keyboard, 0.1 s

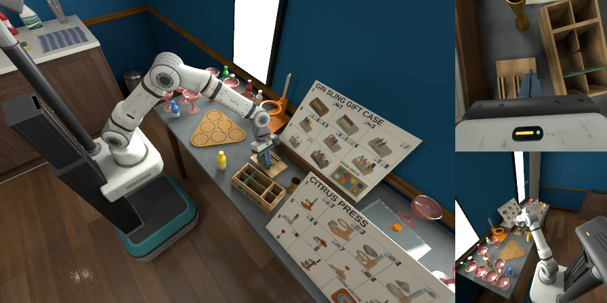R 180 790 556, 24 91 -32, -79 0 -61, 2. Base. Camera 857, 0 79 62, 100 0 0

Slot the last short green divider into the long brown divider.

> r13 s2 q3 x2
